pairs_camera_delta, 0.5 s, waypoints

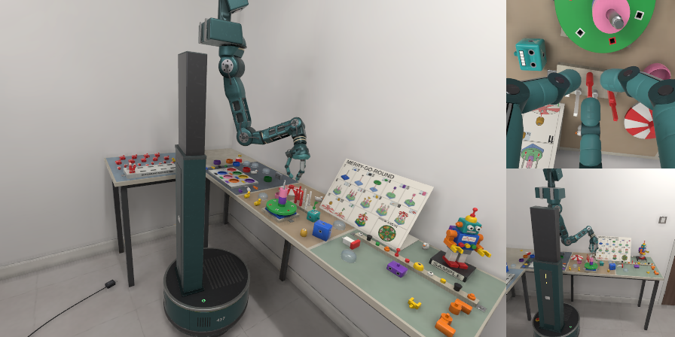R 205 37 1195, -10 95 31, -26 -33 91, 21, tips 0 -19 152, 16 9 153, -16 9 153. Base. Camera 1391, 9 -94 -32

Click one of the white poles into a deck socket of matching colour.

position x=+59 y=+60 z=+46 rotation rx=+1.9 ry=-17.2 rz=-6.2 grip=-9 thumb thumb_x=+0 thumb_y=+4 thumb_z=-1 index index_x=-6 index_y=-4 index_z=-2 middle middle_x=+6 middle_y=-3 middle_z=-2 | base forward=+0 left=+0 turn_left=+0.0
